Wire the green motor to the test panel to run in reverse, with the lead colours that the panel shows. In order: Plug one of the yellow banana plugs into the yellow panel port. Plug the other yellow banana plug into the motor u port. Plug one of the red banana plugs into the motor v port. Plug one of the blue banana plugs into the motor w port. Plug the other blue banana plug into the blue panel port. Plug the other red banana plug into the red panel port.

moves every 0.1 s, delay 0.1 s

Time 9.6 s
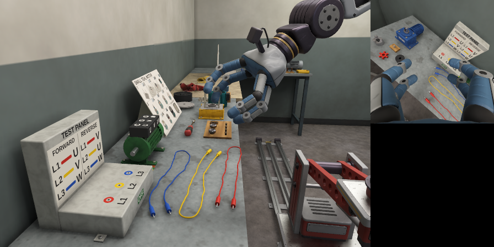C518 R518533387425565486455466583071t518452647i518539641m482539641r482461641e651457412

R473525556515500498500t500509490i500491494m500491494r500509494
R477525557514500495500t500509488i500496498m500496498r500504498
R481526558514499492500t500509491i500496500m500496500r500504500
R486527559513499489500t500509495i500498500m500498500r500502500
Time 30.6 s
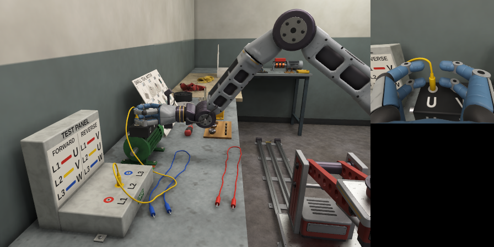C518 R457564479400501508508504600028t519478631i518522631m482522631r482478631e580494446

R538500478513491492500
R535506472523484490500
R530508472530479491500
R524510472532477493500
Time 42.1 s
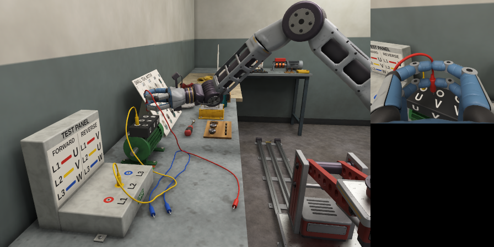C518 R462553487401504488487495599000t519493630i518506631m482511629r482490629e586492455

R489509507
R495506501
R498502500500500500500
hold
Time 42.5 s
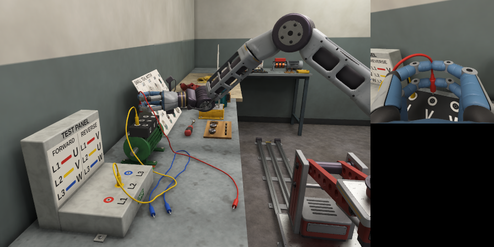C518 R456556492400500491491500600000t519493631i518506631m482511629r482490629e581498457

hold
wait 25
R500501500
R501504500499500501500
R501508499
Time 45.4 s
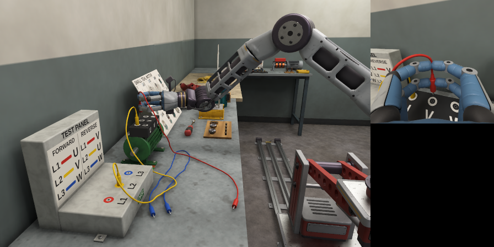C518 R456556492400500491491500600000t519493631i518506631m482511629r482490629e581498457

R501510499499500501500
R501510499
R500509500
R500507500
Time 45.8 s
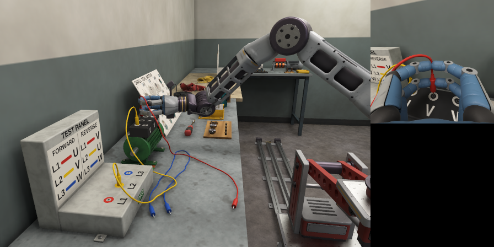C518 R457560491400499491491501600000t519493631i518506631m482511629r482490629e580500458

R500507500
R500508500
R500509500499500500500
R500510500
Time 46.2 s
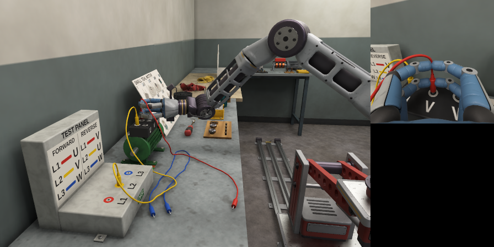C518 R457563491400498491491501600000t519493631i518506631m482511629r482490629e579502459

R500511500
R500512500
R500509500
hold
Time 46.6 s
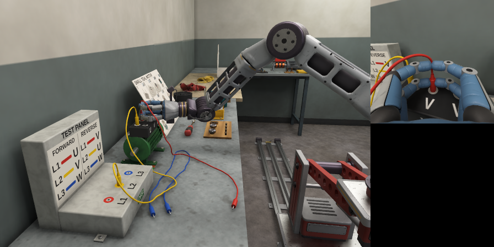C518 R457564491400497491491502600000t519493631i518506631m482511629r482490629e578503459

hold
R500505500t500516487i500474479m500477484r500524483
R500501500t500506493i500488489m500488492r500512492
R500500500t500494498i500505497m500502499r500498499
Rt500489500i500512499m500507501r500492501
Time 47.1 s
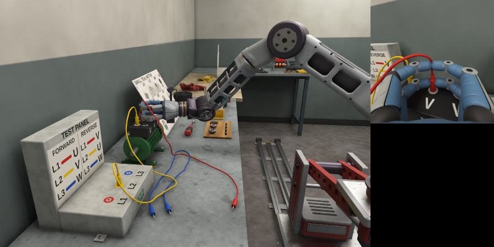C518 R457564491400498491491502600000t519492630i518506630m482512629r482489630e579503459

Rt499488502i500514501m500508502r500491502
Rt500493502m500507502r500492502
Ri500504501m500503501r500497501
Rt500501500m500501500
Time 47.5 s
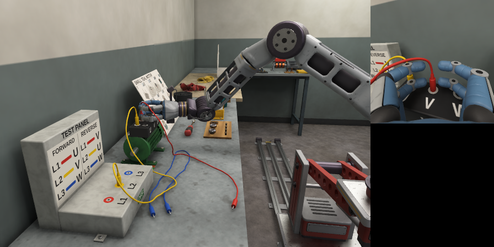C518 R457564491400498491491502600023t518481631i518519630m482519631r482481631e578503459

Rt500500499
R504499501t500497500i500503500m500503500r500497500
R511499501499501498500t500496500i500504500
R525497501498502496500m500503500
R538493498497503494500
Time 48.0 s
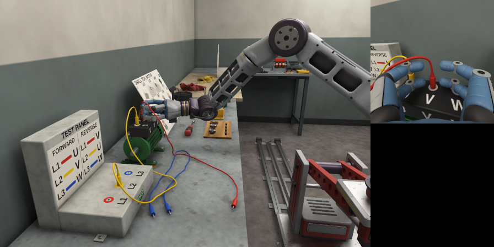C518 R460564491400500492492503600028t519478631i518522631m482522631r482478631e580501459

R544481487496503491500
R542471474495501488500
R529464462495501484500
R513464454495501480500
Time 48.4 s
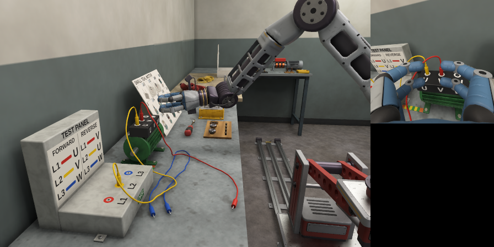C518 R478556484401514495496511599030t519477631i518523631m482523631r482477631e594484452

R504468445495502479500
R501476442495504480500
R500488438495504483500
R500500438495504485500
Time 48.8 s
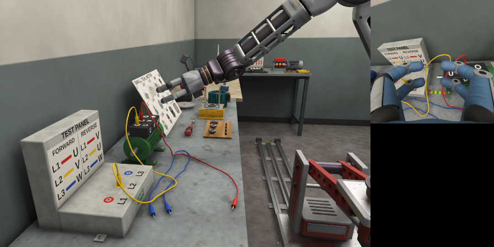C518 R479544457410543497506519598030t519477631i518523631m482523631r482477631e610467429

R501516440494505485500
R501529444494506486500
R501541450497508487500
R502546458500510488500
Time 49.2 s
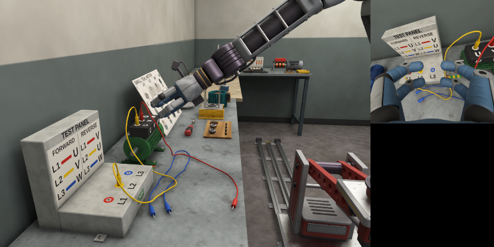C518 R480553436419559500517524595030t519477631i518523631m482523631r482477631e610467422

R502535473501508492500
R501519487501505497500
R500510493502503500500
R500511493502503500500
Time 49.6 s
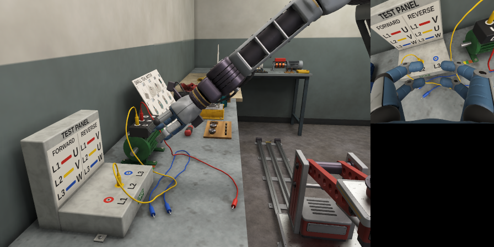C518 R480565426426566509530521593030t519477631i518523631m482523631r482477631e603469416

R501511494502503500500
R501511494502503500500
R501511494502503500500
R501511494502503499500
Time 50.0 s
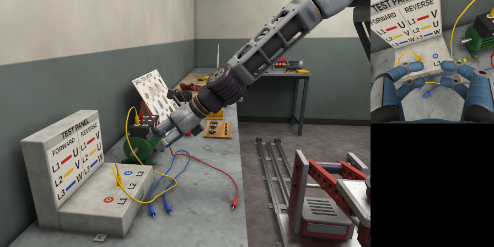C518 R480570423426566514534517593030t519477631i518523631m482523631r482477631e601471413

R501510494502503499500
R500510494502503499500
R501521490505505499500
R501541482509508500500
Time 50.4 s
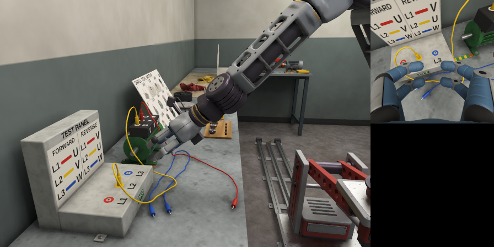C518 R480575421428567520538514591030t519477631i518523631m482523631r482477631e598472411

R501552478511508501500
R501549483509505500500
R501538490505502499500
R500526495502501498500
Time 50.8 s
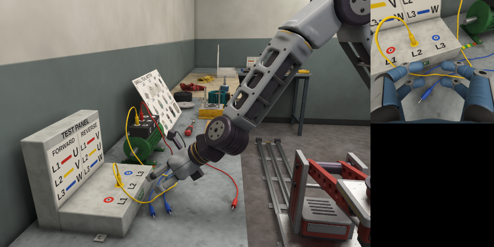C518 R481595414431563535547502588030t519477631i518523631m482523631r482477631e585482402

R500514498
hold
hold
R500500500
hold
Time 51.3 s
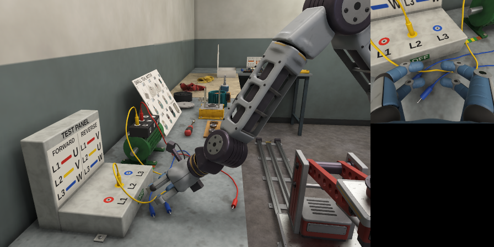C518 R481600413432564536547500588030t519477631i518523631m482523631r482477631e581486400

hold
R500506500
R500512500
R499515500
R499513500500499500500
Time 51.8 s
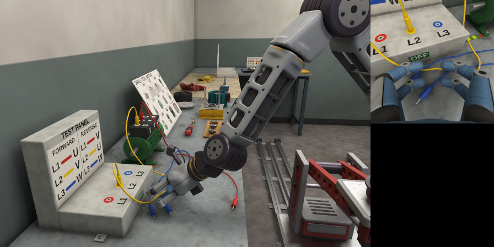C518 R481604413432564536547500588030t519477631i518523631m482523631r482477631e579488399

R500510501
R502507501
R504503501
R506501502
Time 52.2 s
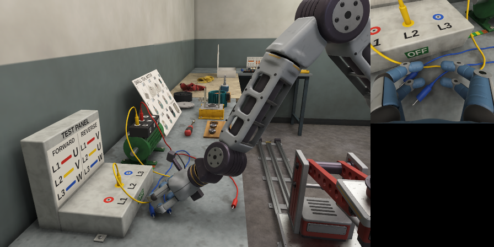C518 R481608413432564536547500589030t519477631i518523631m482523631r482477631e577490399

R509500503
R510500503
R510500503
R508499503
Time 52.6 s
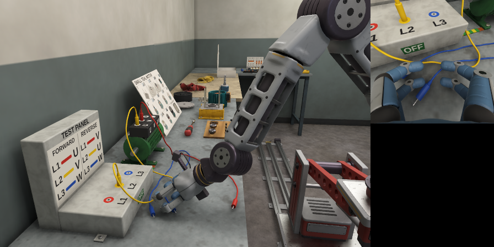C518 R485608414432564536546500589030t519477631i518523631m482523631r482477631e578489400

R505491502498500500500
R501485501494500501500
R499486502484501499500
R499493503474501495500
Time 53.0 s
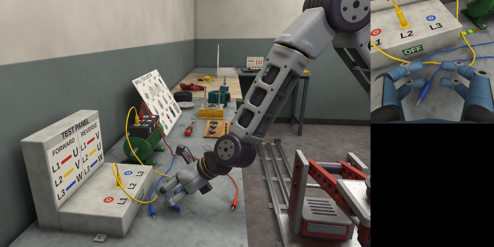C518 R486604415432566531547507588030t519477631i518523631m482523631r482477631e581486401

R499495504469502491500
R499497503470503490500
R499497500479503492500
R500499500490503495500
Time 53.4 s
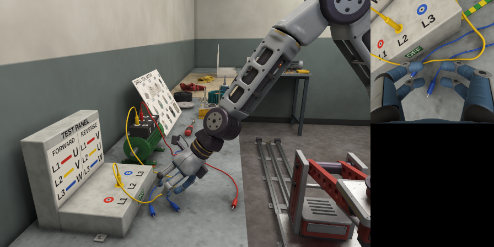C518 R486602415441580503553536577030t519477631i518523631m482523631r482477631e585481412

R500499501495503496500
R500499501496502495500
R500499500496502495500
R500499500496503496500
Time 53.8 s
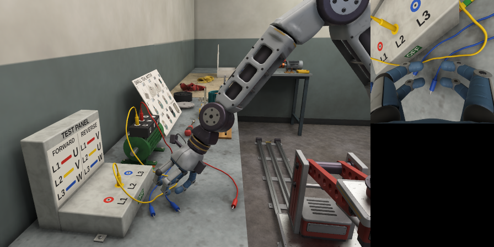C518 R486602415446584497558540571030t519477631i518523631m482523631r482477631e585481414

R500499500495503496500
R500498500495502496500
R499498499495503496500
R500500496494505490500
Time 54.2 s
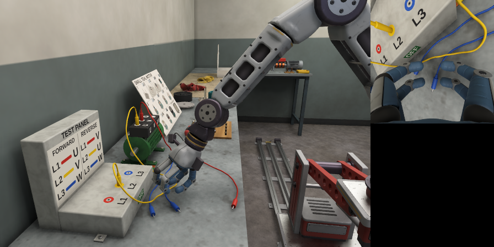C518 R487601415450586493562541567030t519477631i518523631m482523631r482477631e585481415

R500501494493508483500
R501501494496510478500
R501501495500510475500
R501502496503509477500
